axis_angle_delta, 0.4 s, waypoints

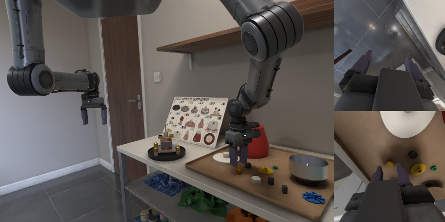R 168 -405 54, 0 0 -100, 52 -85 0, 41. L 381 234 189, 0 0 -100, -15 -99 0, 94. Base. Camera -559 -178 365, 99 5 -14, 5 -100 -5

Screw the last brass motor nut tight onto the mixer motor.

right position: 0.1 0.0 -2.7; rotation: -0.34 0.10 -0.94 0.1; gripper: 3.7
base: 0.0 0.0 0.0
